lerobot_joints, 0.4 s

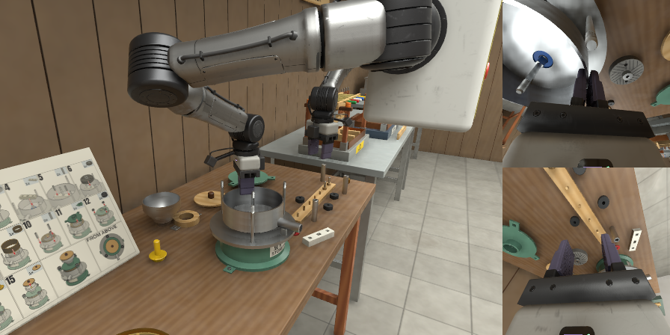R joints 88 48 -126 139 58 -68 30, 296 -202 189, 0 0 -100, -92 39 0, 47. L joints 82 26 -119 113 69 -65 140, 391 87 141, -1 1 -100, 73 -69 -1, 6. Torso joints 434. Base. Camera -71 789 505, 50 -79 -34, -84 -54 1
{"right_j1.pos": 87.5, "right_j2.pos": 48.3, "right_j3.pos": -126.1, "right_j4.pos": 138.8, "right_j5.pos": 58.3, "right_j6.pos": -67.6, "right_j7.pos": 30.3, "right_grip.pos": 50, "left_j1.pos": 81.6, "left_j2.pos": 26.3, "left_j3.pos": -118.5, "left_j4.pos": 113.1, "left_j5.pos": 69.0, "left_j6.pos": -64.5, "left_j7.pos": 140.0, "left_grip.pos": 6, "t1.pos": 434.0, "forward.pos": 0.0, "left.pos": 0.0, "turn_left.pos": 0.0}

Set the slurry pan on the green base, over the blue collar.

{"right_j1.pos": 87.4, "right_j2.pos": 48.2, "right_j3.pos": -126.1, "right_j4.pos": 138.7, "right_j5.pos": 58.2, "right_j6.pos": -67.5, "right_j7.pos": 30.3, "right_grip.pos": 50, "left_j1.pos": 81.1, "left_j2.pos": 25.8, "left_j3.pos": -119.2, "left_j4.pos": 112.0, "left_j5.pos": 69.2, "left_j6.pos": -64.0, "left_j7.pos": 139.6, "left_grip.pos": 0, "t1.pos": 434.9, "forward.pos": -0.1, "left.pos": 0.0, "turn_left.pos": 0.0}
